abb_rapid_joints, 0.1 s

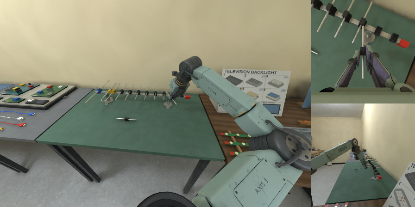R joints 54 97 -67 104 -87 84 21, 784 49 150, 40 26 -88, 54 -84 0, 15. Torso joints 611. Base. Camera 240 21 504, 77 19 -61, 24 -97 0
MoveAbsJ [53.6,96.9,-67.3,104.2,-87.0,83.6,20.8], vmax, fine, tool0;
g_MoveTo 14.9;
Set_torso [611.1];
Set_base [0.0,0.0,0.0];

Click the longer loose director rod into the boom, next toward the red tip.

MoveAbsJ [51.0,99.8,-69.5,101.1,-90.2,83.6,29.7], vmax, fine, tool0;
g_MoveTo 0.0;
Set_base [0.0,0.1,0.0];
